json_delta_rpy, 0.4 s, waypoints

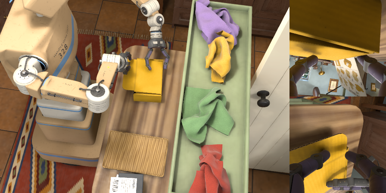R 379 53 110, 21 56 -80, 0 82 57, 25, tips 0 -21 146, 0 20 147. L 524 67 82, 16 -80 -58, 91 34 -22, 66, tips 0 41 146, 0 -42 146. Base. Camera 584 -960 1646, -6 48 -88, 99 14 1

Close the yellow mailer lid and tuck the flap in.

{"right": {"position": {"x": -17.8, "y": 4.3, "z": -14.0}, "rotation": {"roll": 0.5, "pitch": 0.1, "yaw": 2.5}, "grip": 0.21, "thumb": {"thumb_x": 0.0, "thumb_y": -1.5, "thumb_z": 0.8}, "index": {"index_x": 0.0, "index_y": -0.1, "index_z": 0.0}}, "left": {"position": {"x": -7.7, "y": 4.7, "z": -3.2}, "rotation": {"roll": 1.2, "pitch": -5.0, "yaw": -2.9}, "thumb": {"thumb_x": 0.0, "thumb_y": 0.6, "thumb_z": -0.3}, "index": {"index_x": 0.0, "index_y": 0.1, "index_z": 0.0}}}
